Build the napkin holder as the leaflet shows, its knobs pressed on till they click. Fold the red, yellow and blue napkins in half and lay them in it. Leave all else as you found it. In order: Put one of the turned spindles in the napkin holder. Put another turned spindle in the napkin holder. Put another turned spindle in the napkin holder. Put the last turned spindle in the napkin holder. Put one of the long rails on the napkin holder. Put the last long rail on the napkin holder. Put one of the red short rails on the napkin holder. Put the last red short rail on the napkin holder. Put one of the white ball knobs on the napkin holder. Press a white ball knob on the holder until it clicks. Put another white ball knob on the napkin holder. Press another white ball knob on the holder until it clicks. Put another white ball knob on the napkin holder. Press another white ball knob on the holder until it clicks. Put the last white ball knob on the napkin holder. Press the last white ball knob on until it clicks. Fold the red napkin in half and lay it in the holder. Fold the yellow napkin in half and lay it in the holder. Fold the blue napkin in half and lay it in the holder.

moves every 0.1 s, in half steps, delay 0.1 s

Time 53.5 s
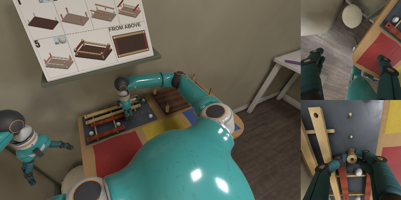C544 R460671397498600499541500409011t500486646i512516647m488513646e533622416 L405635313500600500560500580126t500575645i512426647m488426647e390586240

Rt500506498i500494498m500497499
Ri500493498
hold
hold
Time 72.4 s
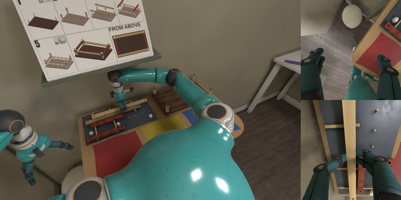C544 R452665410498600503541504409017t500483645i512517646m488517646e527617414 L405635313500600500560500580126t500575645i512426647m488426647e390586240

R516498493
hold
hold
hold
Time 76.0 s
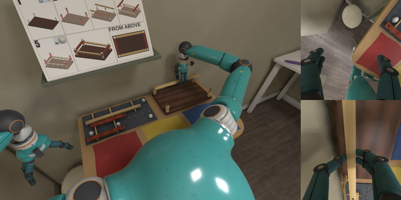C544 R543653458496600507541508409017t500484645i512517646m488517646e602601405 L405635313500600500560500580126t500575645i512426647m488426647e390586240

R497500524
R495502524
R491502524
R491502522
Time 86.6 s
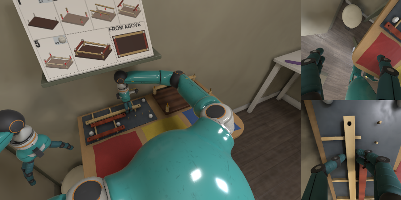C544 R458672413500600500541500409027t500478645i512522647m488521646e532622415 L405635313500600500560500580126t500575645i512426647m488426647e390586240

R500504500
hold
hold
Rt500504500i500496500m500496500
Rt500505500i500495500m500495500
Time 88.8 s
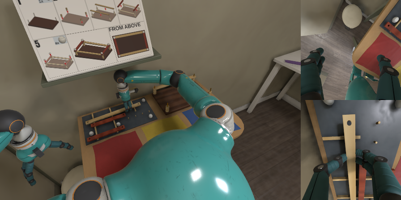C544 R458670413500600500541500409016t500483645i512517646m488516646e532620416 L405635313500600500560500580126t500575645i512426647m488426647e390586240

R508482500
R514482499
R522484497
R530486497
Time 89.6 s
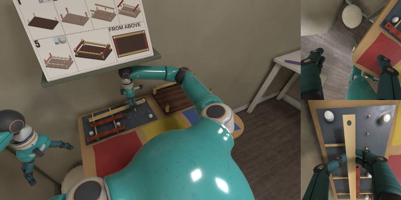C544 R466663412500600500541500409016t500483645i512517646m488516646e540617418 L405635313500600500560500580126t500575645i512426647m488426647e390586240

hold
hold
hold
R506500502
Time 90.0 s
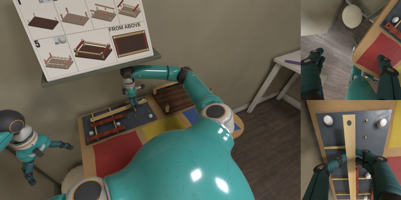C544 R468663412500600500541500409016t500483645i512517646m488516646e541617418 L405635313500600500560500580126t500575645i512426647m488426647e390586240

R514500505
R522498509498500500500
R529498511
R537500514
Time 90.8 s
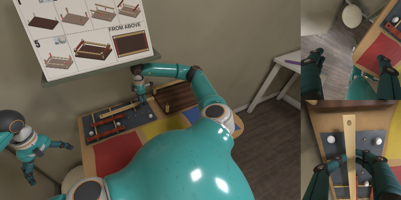C544 R483662419500600499540499409016t500483645i512517646m488516646e557617420 L405635313500600500560500580126t500575645i512426647m488426647e390586240

R576500530496500500500e578484494
R580498532
R582498532496500502500
R582498532
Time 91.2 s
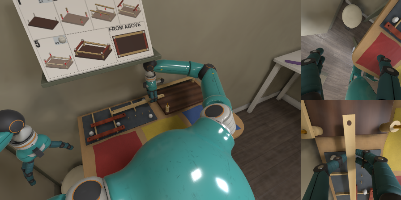C544 R498662425499600497540497409016t500483645i512517646m488516646e570614419 L405635313500600500560500580126t500575645i512426647m488426647e390585240

R582498530498500500500
R578496530498500500500
R571496527
R565492525498500500500
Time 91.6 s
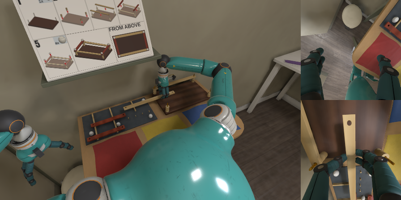C544 R516661432498600495540496409016t500483645i512517646m488516646e589610413 L405635313500600500560500580126t500575645i512426647m488426647e390585240

R561488523
R561484523
R561482523
R561482523
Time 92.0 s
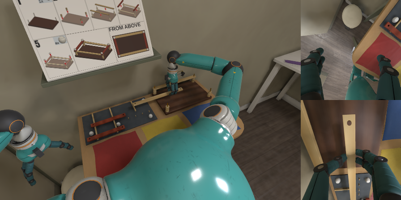C544 R530658437498600495540496409016t500483645i512517646m488516646e598605408 L405635313500600500560500580126t500575645i512426647m488426647e390585240

R561482521
R559482521
R559482521
R559482521
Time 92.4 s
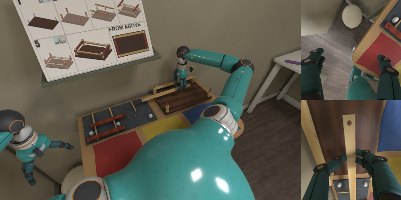C544 R541655441498600495540496409016t500483645i512517646m488516646e604601404 L405635313500600500560500580126t500575645i512426647m488426647e390585240

R561484519
R563488511
R562490501
R562492491
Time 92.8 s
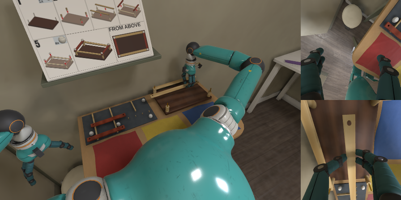C544 R554652445498600495540496409016t500483645i512517646m488516646e609595398 L405635313500600500560500580126t500575645i512426647m488426647e390585240

R559496483
R553498481
R547498484
R537498484
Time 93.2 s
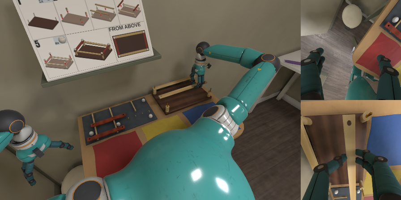C544 R566651442498600495540496409016t500483645i512517646m488516646e615587389 L405635313500600500560500580126t500575645i512426647m488426647e390585240

R527500485e511486475
R519502481
R515502481
R515502479
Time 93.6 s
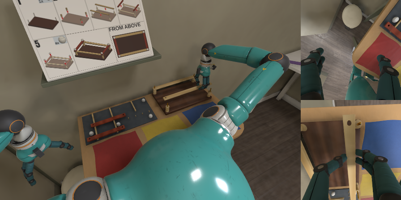C544 R572652438498600495540496409016t500483645i512517646m488516646e618582383 L405635313500600500560500580126t500575645i512426647m488426647e390586240

R511504477
R509502480
R507502486
R504502492
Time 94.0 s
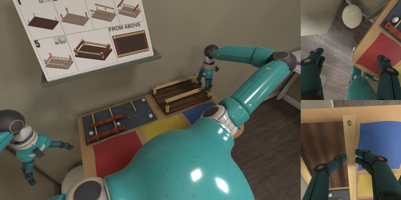C544 R575652433498600495540496409016t500483645i512517646m488516646e619578378 L405635313500600500560500580126t500575645i512426647m488426647e390586240

hold
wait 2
R500502500
R498504500
R498506500
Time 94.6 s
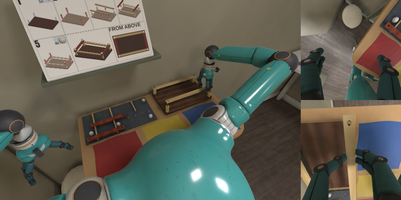C544 R575653433498600495540496409016t500483645i512517646m488516646e619578377 L405635313500600500560500580126t500575645i512426647m488426647e390586240

R498508500
R498508498
R498508500
R500508500
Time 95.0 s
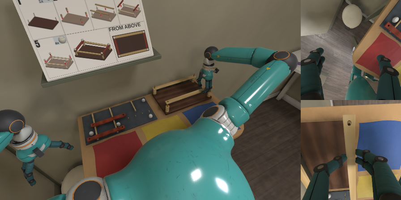C544 R574654433498600495540496409016t500483645i512517646m488516646e619579378 L405635313500600500560500580126t500575645i512426647m488426647e390586240

R500510500
R500508500
R500508500
R500508500
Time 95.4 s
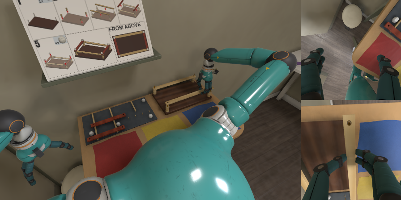C544 R574656433498600495540496409016t500483645i512517646m488516646e619579378 L405635313500600500560500580126t500575645i512426647m488426647e390586240

R500506500
hold
hold
hold
R500504498
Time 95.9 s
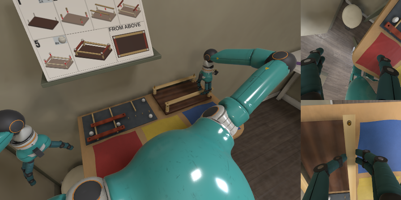C544 R574657433498600495540496409016t500483645i512517646m488516646e619579379 L405635313500600500560500580126t500575645i512426647m488426647e390586240

R500508498
R500510500
R500512502
R500514500
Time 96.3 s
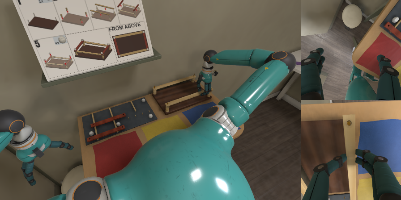C544 R574659433498600495540496409016t500483645i512517646m488516646e619579379 L405635313500600500560500580126t500575645i512426647m488426647e390586240

R500512500
R500510500
R500508500
hold
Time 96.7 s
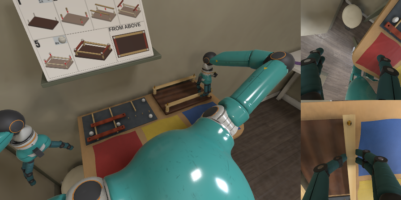C544 R574662433498600495540496408016t500483645i512517646m488516646e618580380 L405635313500600500560500580126t500575645i512426647m488426647e390586240

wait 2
Rt500511496i500491497m500490497
Rt500501500i500499500m500499500
Rt500498500i500501500m500501500
Rt500497500i500503500m500503500
Rt500497499i500504499m500504499
Rt500495500i500505500m500505500
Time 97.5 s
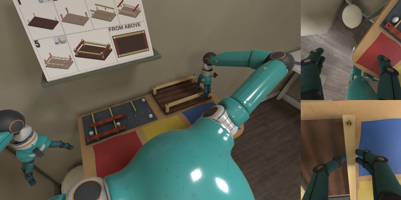C544 R574662433498600495540496408021t500481645i512518647m488518647e618580380 L405635313500600500560500580126t500575645i512426647m488426647e390586240

hold
hold
hold
hold
R500492500
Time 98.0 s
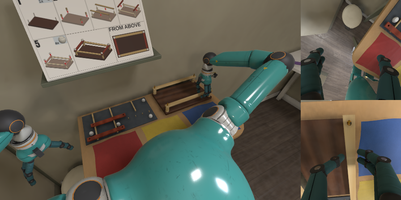C544 R574662433498600495540496408030t500476645i512523647m488523647e618580380 L405635313500600500560500580126t500575645i512426647m488426647e390586240

R500484500
R498478502
R496478502
R488484503
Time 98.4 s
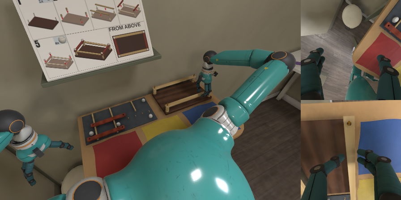C544 R574659433498600495540496408030t500476645i512523647m488523647e618579379 L405635313500600500560500580126t500575645i512426647m488426647e390586240

R478492505
R462496510502500500500
R449500514504500498500
R437502517504500498500
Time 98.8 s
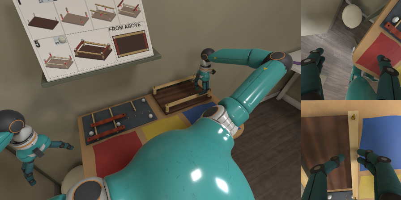C544 R568656435498600496540497408030t500476645i512523647m488523647e617583384 L405635313500600500560500580126t500575645i512426647m488426647e390586240

R431502519504500498500
R429502517506500500500
R426504512506498500500
R422506502
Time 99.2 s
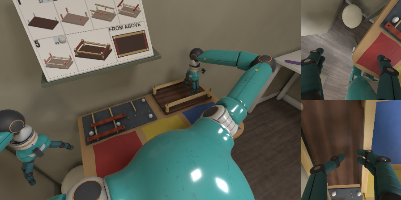C544 R553657438499600499540500408030t500476645i512523647m488523647e612593395 L405635313500600500560500580126t500575645i512426647m488426647e390586240

R420508492
R419510486
R419512484e448534545
R423510484e450532540
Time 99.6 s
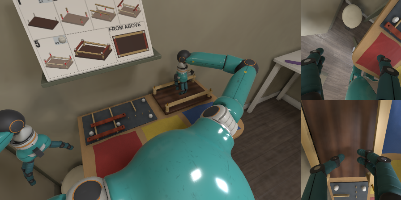C544 R536659436500600500541500409030t500476645i512523647m488523647e602602405 L405635313500600500560500580126t500575645i512426647m488426647e390586240

R431508485e452530534
R443508487
R453506490
R466506492
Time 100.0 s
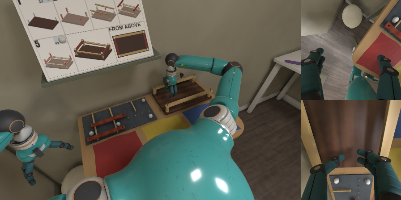C544 R523660433500600500541500409030t500476645i512523647m488523647e594607410 L405635313500600500560500580126t500575645i512426647m488426647e390586240

R476504493
R488502497
hold
hold
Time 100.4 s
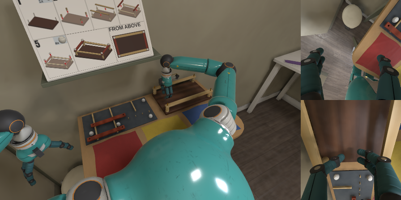C544 R518661432500600500541500409030t500476645i512523647m488523647e590609413 L405635313500600500560500580126t500575645i512426647m488426647e390586240

R492502496
R480502491
R465504486
R455506482
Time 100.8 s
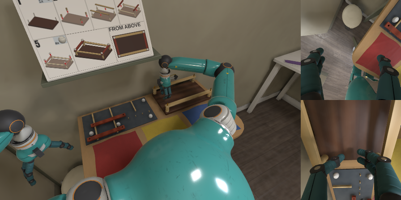C544 R514662430500600500541500409030t500476645i512523647m488523647e587611414 L405635313500600500560500580126t500575645i512426647m488426647e390586240

R445508477
R433508471
R424506468
R420508466
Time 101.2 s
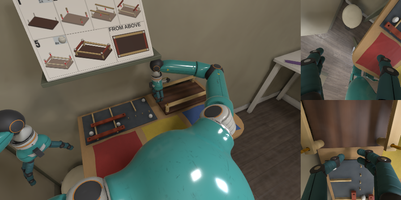C544 R500663424500600500541500409030t500476645i512523647m488523647e574615418 L405635313500600500560500580126t500575645i512426647m488426647e390586240

R416506464
R416504464
R418504462
R418504462
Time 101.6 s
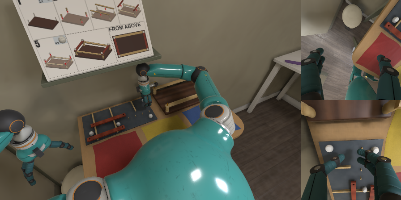C544 R482664416500600500541500409030t500476645i512523647m488523647e556619420 L405635313500600500560500580126t500575645i512426647m488426647e390586240

R418504464
R418504464
R418504464
R416504462
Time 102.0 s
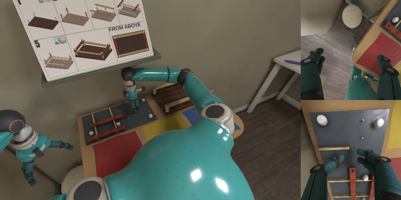C544 R464665408501600500541499409030t500476645i512523647m488523647e537620417 L405635313500600500560500580126t500575645i512426647m488426647e390586240

R418504462
R420504466
R426504467502500502500
R435502471
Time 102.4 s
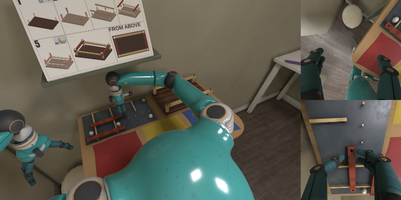C544 R447666400500600500541500409030t500476645i512523647m488523647e520620411 L405635313500600499560500580126t500575645i512426647m488426647e390586240

R447504477
R453506478
R457506480
R461508482
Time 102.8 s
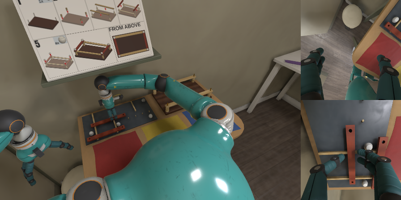C544 R438667395500600500541500409030t500476645i512523647m488523647e512619406 L405635313500600500560500580126t500575645i512426647m488426647e390586240

R469508485
R477506489
hold
hold
